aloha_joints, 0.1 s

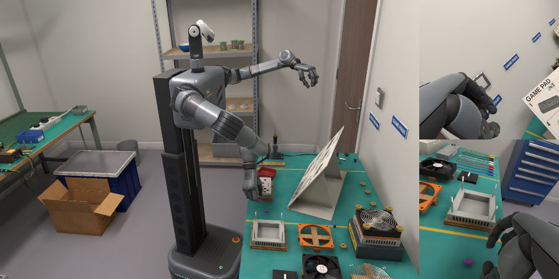R joints 77 46 -111 110 -127 84 13, 405 -179 68, 34 10 -94, -3 -99 -11, 10, tips 17 28 108, 26 65 109, 6 44 75, -13 40 67. L joints -22 70 37 102 -72 53 151, 499 421 426, 37 -22 -90, -86 28 -42, 12, tips 17 -32 123, 25 -61 125, 6 -61 124, -13 -40 67. Torso joints 764. Base. Camera 748 -1235 910, -43 79 -44, 89 44 -8
[-0.392, 1.229, 0.640, 1.788, -1.260, 0.917, 2.632, 0.13, 0.017, -0.032, 0.123, 0.025, -0.061, 0.125, 0.006, -0.061, 0.124, -0.013, -0.040, 0.067, 1.336, 0.795, -1.934, 1.924, -2.216, 1.473, 0.224, 0.10, 0.017, 0.028, 0.108, 0.026, 0.065, 0.109, 0.006, 0.044, 0.075, -0.013, 0.040, 0.067, 0.764, 0.000, 0.000, 0.000]

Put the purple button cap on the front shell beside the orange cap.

[-0.392, 1.229, 0.640, 1.788, -1.260, 0.917, 2.631, 0.13, 0.016, -0.033, 0.123, 0.024, -0.061, 0.125, 0.006, -0.062, 0.124, -0.013, -0.040, 0.067, 1.307, 0.751, -1.973, 1.851, -2.325, 1.392, 0.173, 0.11, 0.017, 0.027, 0.107, 0.026, 0.065, 0.109, 0.006, 0.044, 0.075, -0.013, 0.040, 0.067, 0.764, 0.000, 0.000, 0.000]
